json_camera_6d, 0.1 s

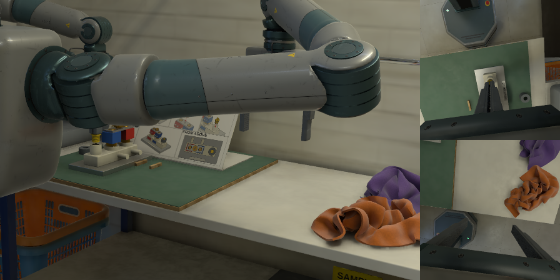R 132 -21 1327, -4 97 22, 86 15 -49, 128. L -305 -29 1714, -4 97 23, -86 -15 49, 3. Base. Camera 495, 4 -97 -23
{"right": {"position": [0.132, -0.021, 1.327], "rotation": [0.507, -0.175, 0.844, 0.861, 0.146, -0.487], "gripper": 0.128}, "left": {"position": [-0.305, -0.029, 1.714], "rotation": [-0.510, 0.177, -0.842, -0.860, -0.147, 0.490], "gripper": 0.003}, "base": [0.000, 0.000, 0.000]}

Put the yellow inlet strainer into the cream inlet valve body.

{"right": {"position": [0.132, -0.021, 1.327], "rotation": [0.507, -0.176, 0.844, 0.861, 0.145, -0.487], "gripper": 0.128}, "left": {"position": [-0.305, -0.026, 1.715], "rotation": [-0.510, 0.177, -0.842, -0.859, -0.146, 0.490], "gripper": 0.000}, "base": [0.000, 0.000, 0.000]}
